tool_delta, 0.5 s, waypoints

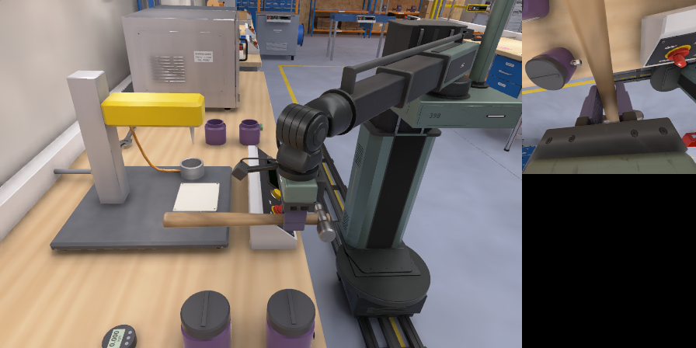R 72 386 488, 0 100 0, -5 0 100, 24. Camera 1412, 2 51 86, 100 -3 0

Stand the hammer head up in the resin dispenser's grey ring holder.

R505518500505495505476
